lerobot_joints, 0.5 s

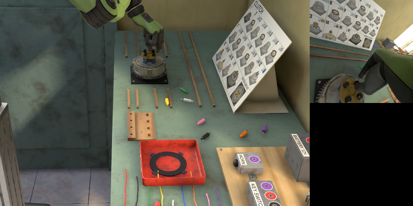R joints 4 38 80 -102 110, 353 -539 121, -3 -6 -100, -48 -87 7, 6, tips 15 32 125, 16 62 126, 7 44 68, -10 42 60. Torso joints 918. Base. Camera -1148 -604 814, 85 3 -53, 5 -100 3
{"j1.pos": 4.1, "j2.pos": 38.4, "j3.pos": 80.4, "j4.pos": -102.0, "j5.pos": 109.9, "grip.pos": 6, "thumb_x.pos": 15.1, "thumb_y.pos": 32.1, "thumb_z.pos": 124.6, "index_x.pos": 15.7, "index_y.pos": 61.7, "index_z.pos": 125.7, "middle_x.pos": 6.9, "middle_y.pos": 43.6, "middle_z.pos": 67.5, "ring_x.pos": -9.9, "ring_y.pos": 41.7, "ring_z.pos": 60.4, "t1.pos": 918.3, "forward.pos": 0.0, "left.pos": 0.0, "turn_left.pos": 0.0}

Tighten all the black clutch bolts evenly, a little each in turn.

{"j1.pos": -7.7, "j2.pos": 43.2, "j3.pos": 91.3, "j4.pos": -77.1, "j5.pos": 60.9, "grip.pos": 6, "thumb_x.pos": 15.2, "thumb_y.pos": 31.8, "thumb_z.pos": 124.6, "index_x.pos": 15.7, "index_y.pos": 61.9, "index_z.pos": 125.7, "middle_x.pos": 6.0, "middle_y.pos": 43.4, "middle_z.pos": 74.2, "ring_x.pos": -9.9, "ring_y.pos": 40.7, "ring_z.pos": 65.4, "t1.pos": 918.3, "forward.pos": 0.0, "left.pos": 0.0, "turn_left.pos": 0.0}
